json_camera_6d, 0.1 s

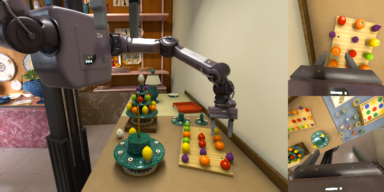R -48 -137 289, 2 97 25, -40 24 -89, 110. L 352 172 654, -2 100 5, -98 -3 22, 59. Base. Camera 1290, -2 -97 -25
{"right": {"position": [-0.048, -0.137, 0.289], "rotation": [0.916, 0.082, -0.393, -0.401, 0.236, -0.885], "gripper": 0.110}, "left": {"position": [0.352, 0.172, 0.654], "rotation": [-0.216, 0.040, -0.975, -0.976, -0.028, 0.215], "gripper": 0.059}, "base": [0.000, 0.000, 0.000]}

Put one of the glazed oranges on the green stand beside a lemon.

{"right": {"position": [-0.047, -0.137, 0.289], "rotation": [0.916, 0.081, -0.394, -0.401, 0.236, -0.885], "gripper": 0.110}, "left": {"position": [0.352, 0.180, 0.657], "rotation": [-0.216, 0.040, -0.975, -0.976, -0.029, 0.215], "gripper": 0.059}, "base": [0.000, 0.000, 0.000]}
